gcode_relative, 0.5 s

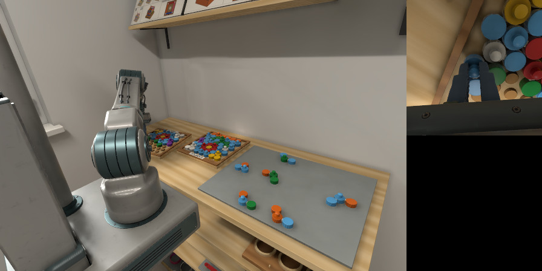R 430 594 51, -1 1 -100, 67 -74 -1, 13. Base. Camera -123 -471 524, 63 66 -41, 69 -72 -9

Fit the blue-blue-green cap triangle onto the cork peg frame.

G91 G1 X0.2 Y-0.4 Z-6.3 A0.0 B0.0 C0.0 S0.0
